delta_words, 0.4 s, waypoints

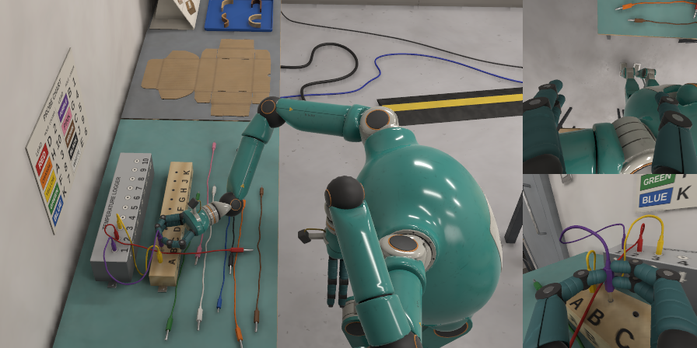R -277 1354 1175, -83 0 -56, -56 0 83, 5, tips 0 -13 129, 12 9 132, -12 10 131. L 160 1099 862, 0 100 0, 4 0 100, 126, tips 0 75 145, 12 -74 147, -12 -74 147. Base. Camera 1449, 0 69 73, 100 0 0

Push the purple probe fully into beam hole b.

R down 18 close 5t500517489i500482486m500486490 L right 0 B500500500
